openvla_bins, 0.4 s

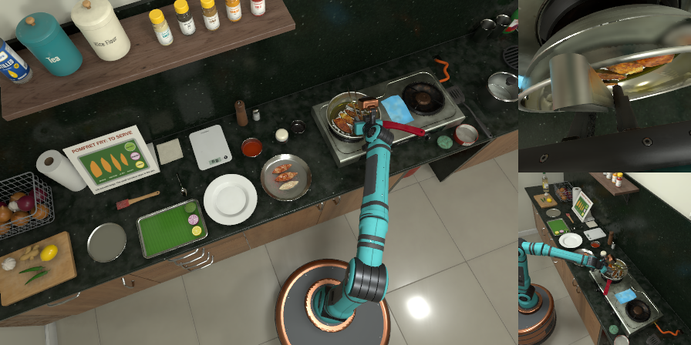R 449 -240 1501, -8 -47 88, -99 15 -1, 22. Base. Camera 1498, -6 -39 -92

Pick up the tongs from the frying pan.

126 117 100 128 128 128 49 128 128 128
